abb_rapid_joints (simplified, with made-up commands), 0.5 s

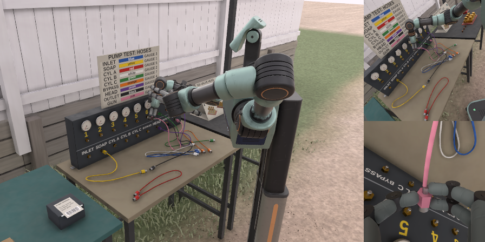R joints 14 55 92 57 -91 -90, 518 -505 202, 23 3 -97, -4 100 2, 11, tips 0 -15 128, 12 12 131, -12 14 131. L joints 3 136 136 35 49 134, 356 102 552, 3 -94 -34, -91 11 -40, 126, tips 0 102 126, 12 -103 129, -12 -103 129. Torso joints 828. Base. Camera 324 1216 981, 0 -91 -42, -100 -2 3
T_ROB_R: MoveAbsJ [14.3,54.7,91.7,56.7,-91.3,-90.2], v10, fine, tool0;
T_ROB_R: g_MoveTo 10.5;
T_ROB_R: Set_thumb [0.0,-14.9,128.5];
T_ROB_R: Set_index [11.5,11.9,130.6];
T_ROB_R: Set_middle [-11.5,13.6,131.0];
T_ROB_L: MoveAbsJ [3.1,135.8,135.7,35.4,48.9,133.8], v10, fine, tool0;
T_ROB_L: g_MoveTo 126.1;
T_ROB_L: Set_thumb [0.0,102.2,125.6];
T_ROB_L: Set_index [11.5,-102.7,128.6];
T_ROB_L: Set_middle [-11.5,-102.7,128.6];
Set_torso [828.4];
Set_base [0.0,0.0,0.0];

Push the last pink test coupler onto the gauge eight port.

T_ROB_R: MoveAbsJ [15.8,52.8,90.6,54.7,-92.5,-91.1], v300, fine, tool0;
T_ROB_R: g_MoveTo 0.0;
T_ROB_R: Set_thumb [0.0,-0.9,120.3];
T_ROB_R: Set_index [11.5,-0.2,123.7];
T_ROB_R: Set_middle [-11.5,0.3,123.5];
T_ROB_L: MoveAbsJ [1.6,136.3,134.4,35.6,49.7,133.1], v300, fine, tool0;
T_ROB_L: Set_thumb [0.0,101.9,125.3];
T_ROB_L: Set_index [11.5,-102.6,128.4];
T_ROB_L: Set_middle [-11.5,-102.6,128.4];
Set_base [-97.6,-54.3,0.1];
